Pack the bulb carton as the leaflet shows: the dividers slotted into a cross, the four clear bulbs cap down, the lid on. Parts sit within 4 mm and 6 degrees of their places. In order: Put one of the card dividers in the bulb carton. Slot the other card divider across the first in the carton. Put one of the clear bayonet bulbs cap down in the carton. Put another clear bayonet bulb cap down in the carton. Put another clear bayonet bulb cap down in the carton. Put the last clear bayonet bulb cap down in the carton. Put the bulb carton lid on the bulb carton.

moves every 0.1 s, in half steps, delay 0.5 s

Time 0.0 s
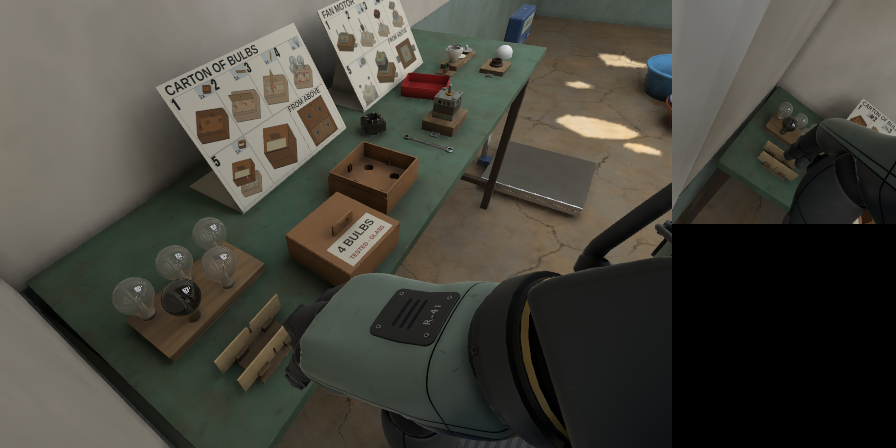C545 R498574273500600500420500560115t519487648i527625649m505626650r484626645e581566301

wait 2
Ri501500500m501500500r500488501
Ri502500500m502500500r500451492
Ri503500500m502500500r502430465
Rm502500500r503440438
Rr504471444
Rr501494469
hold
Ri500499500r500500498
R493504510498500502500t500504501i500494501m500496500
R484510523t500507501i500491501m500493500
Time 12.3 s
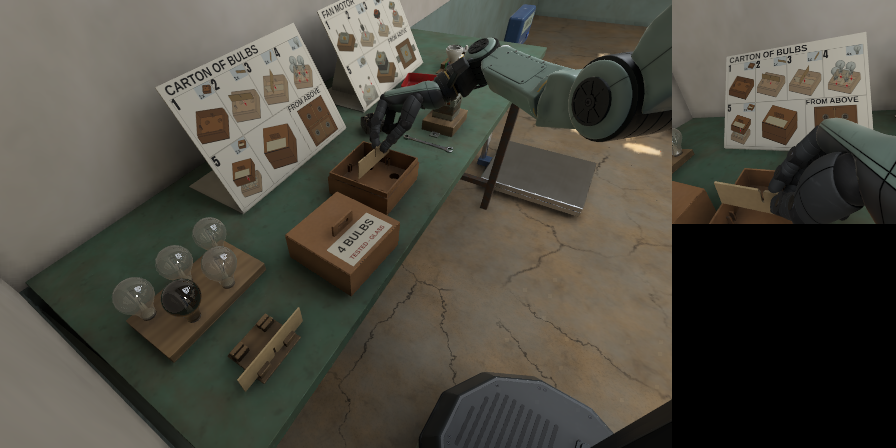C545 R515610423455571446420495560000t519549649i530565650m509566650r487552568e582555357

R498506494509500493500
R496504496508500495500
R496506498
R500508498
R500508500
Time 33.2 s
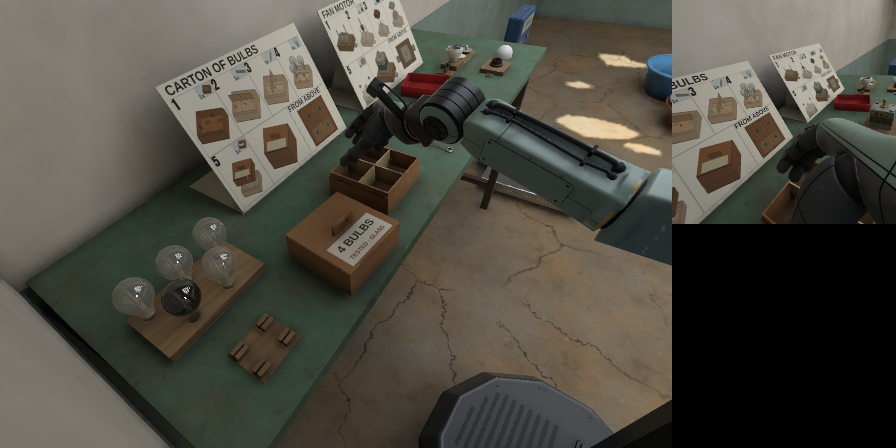C545 R496599405432572514519499598067t519513648i531599650m508599650r487548579e593567306

R432494471497464508500
R430498469495464508500
R428502469496466506500
R428504469498466504500
R428508465498464504500
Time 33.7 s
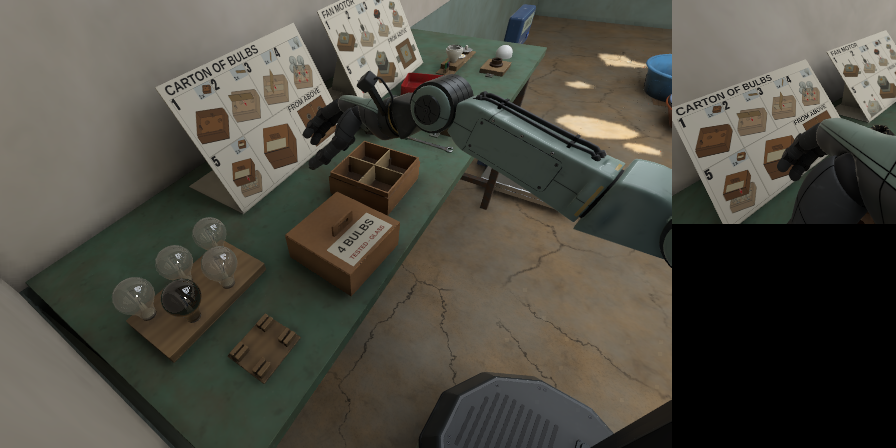C545 R478594398423563491488499599070t519511648i531600650m508601650r487548579e589567311

R430512465498464502500
R430518463498464500500
R430524461498464500500
R436530462500464498500
R444534464500466498500
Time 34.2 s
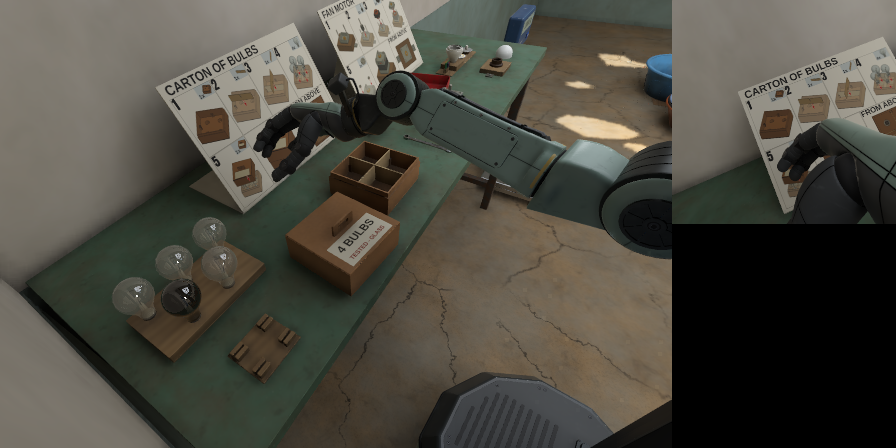C545 R458594388427558464456499590070t519511648i531600650m508601650r487548579e579566321

R462532473498474500500
R477528482498482500500
R491516491500490500500
hold
hold
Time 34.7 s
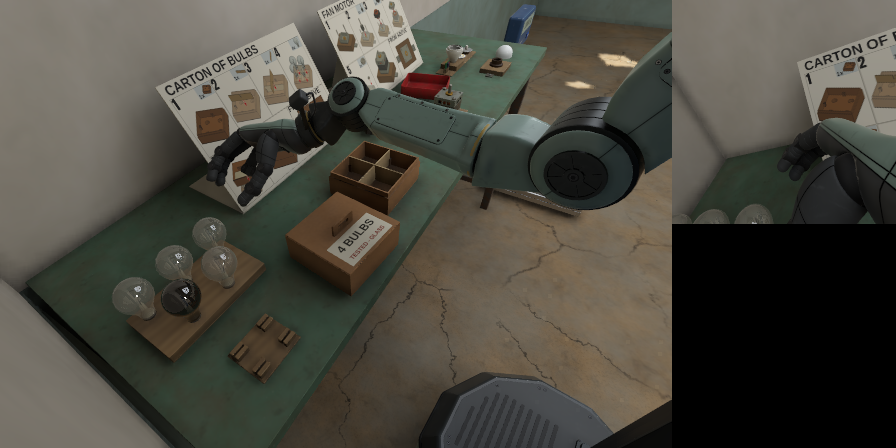C545 R440600377443558441428500569070t519511648i531600650m508601650r487548579e562559334

hold
R491514487
R484528477
R482530475
R482526475
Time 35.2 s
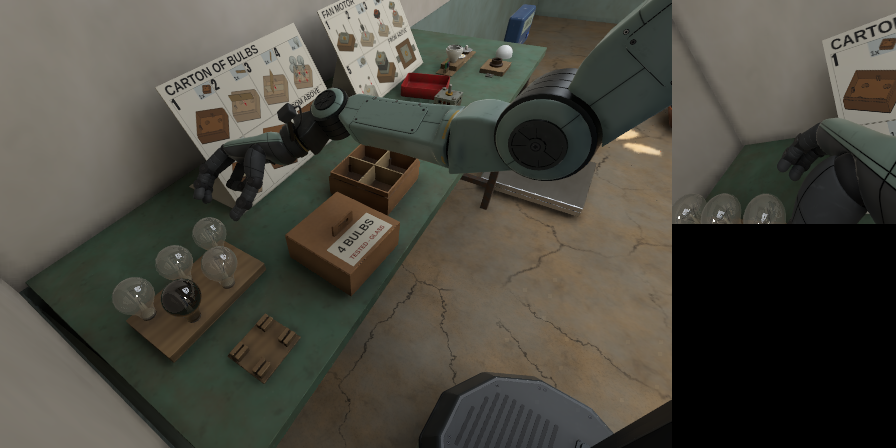C545 R436605374451557435420500560070t519511648i531600650m508601650r487548580e553554341

R486524477
R489520483
R493510491
hold
R500500500
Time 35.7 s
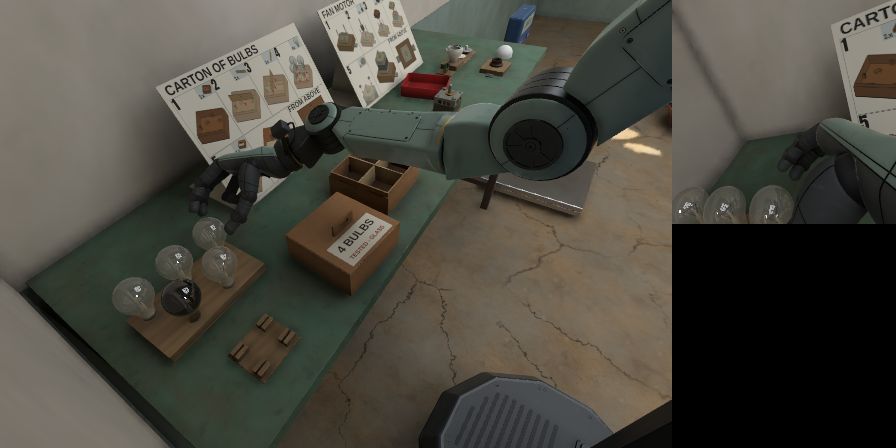C545 R433610369451557435420500560070t519511648i531600650m508601650r487548579e551553340

Rt500504500i500498500m500498500
Rt500507500i500495500m500495500
hold
Rt500505500i500495500m500495500
Rt500504500i500495500m500495500
Ri500495500m500495500
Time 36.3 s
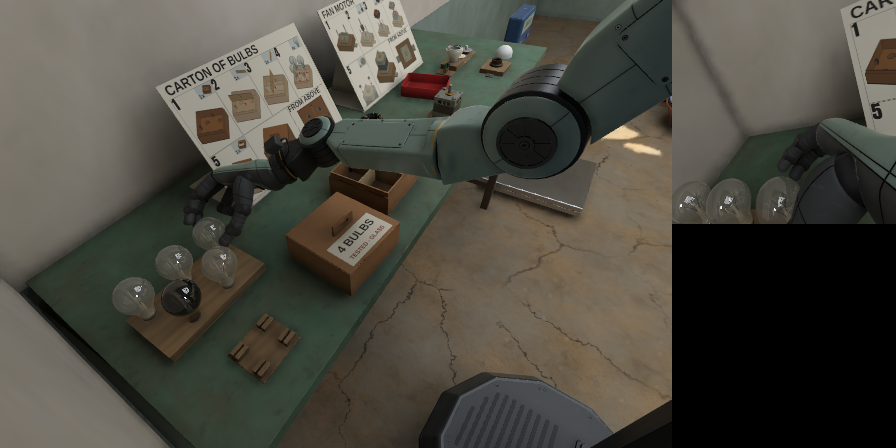C545 R430613366451557435420500560070t519512648i531600650m508601650r487548580e549552340

Rt500503500i500495500m500495500
Rt500499500i500495500m500501500
Rt500502500i500499500m500499500
Rt501508499i500498499m500497499r500500498
Rt501514498i500496499m500494498r500500496
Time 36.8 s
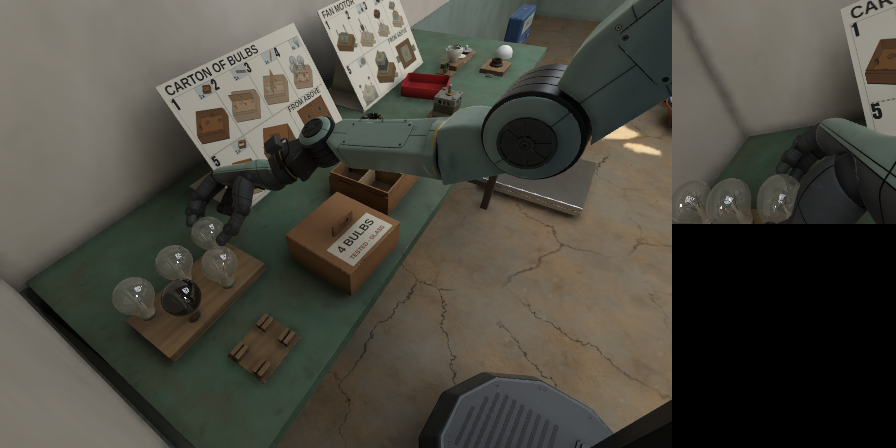C545 R430613366451557435420500560055t519519648i531593650m508593650r487548580e549552340

Ri499495499
Rt501513499i499493500m500493499r500500496
Ri499493499r500500497
R500498500r500500497
R500490500t501513498r500501497
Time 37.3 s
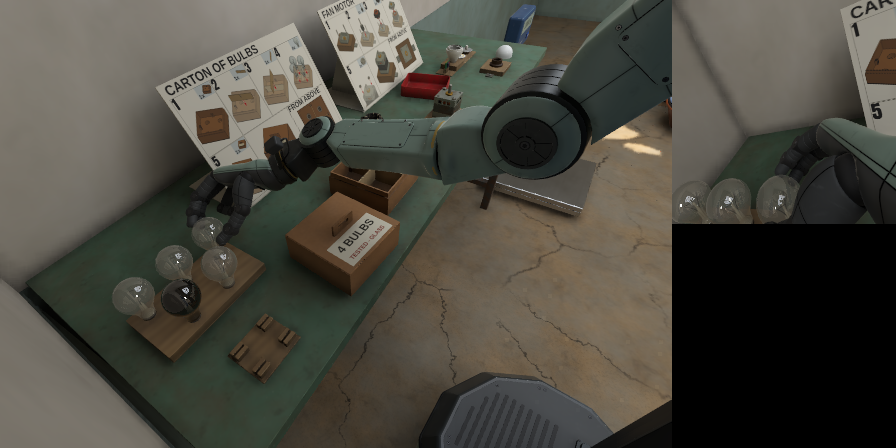C545 R430613366451557435420500560052t519520649i531591650m508592650r487549578e549552340

R500478500
R500468500r500501497
R500462500
R500462500r500501497
R500466500
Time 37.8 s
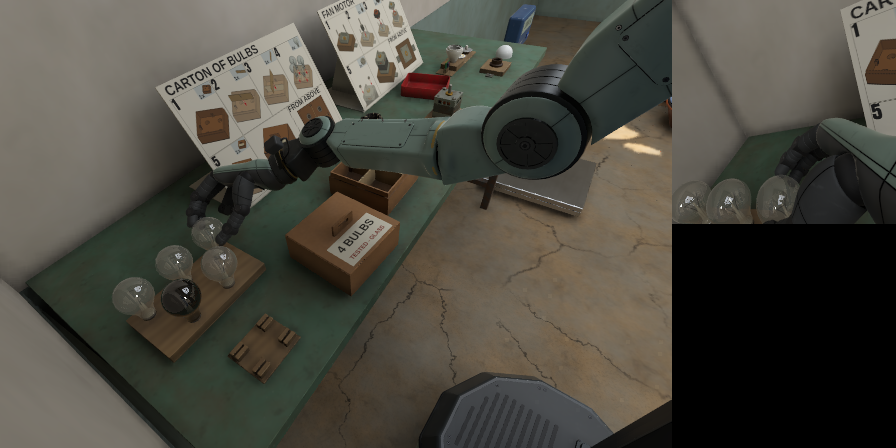C545 R431613366451557435420500560051t519520649i531589650m508591650r487549573e549552340

R500480500
R500494500r500501499
hold
hold
R510480507500508500500
